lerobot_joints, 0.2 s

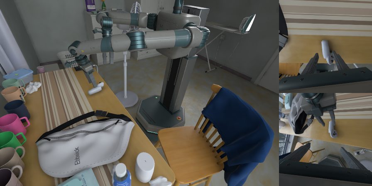R joints 91 42 -86 120 85 -69 81, 566 -81 192, 20 38 -90, 2 -92 -39, 128. L joints 93 -4 -114 43 119 -84 53, 706 -36 81, -20 -2 -98, 17 -99 -1, 60. Torso joints 635. Camera 885 787 633, -45 -64 -62, -84 54 6
{"right_j1.pos": 90.7, "right_j2.pos": 41.8, "right_j3.pos": -86.2, "right_j4.pos": 120.4, "right_j5.pos": 85.1, "right_j6.pos": -68.9, "right_j7.pos": 81.1, "right_grip.pos": 100, "left_j1.pos": 92.8, "left_j2.pos": -4.1, "left_j3.pos": -113.6, "left_j4.pos": 43.1, "left_j5.pos": 118.6, "left_j6.pos": -83.5, "left_j7.pos": 52.5, "left_grip.pos": 47, "t1.pos": 635.5}

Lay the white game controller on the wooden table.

{"right_j1.pos": 90.7, "right_j2.pos": 41.8, "right_j3.pos": -86.3, "right_j4.pos": 120.4, "right_j5.pos": 85.1, "right_j6.pos": -68.9, "right_j7.pos": 81.1, "right_grip.pos": 100, "left_j1.pos": 97.9, "left_j2.pos": -1.0, "left_j3.pos": -113.4, "left_j4.pos": 49.8, "left_j5.pos": 120.9, "left_j6.pos": -84.8, "left_j7.pos": 55.3, "left_grip.pos": 47, "t1.pos": 636.0}
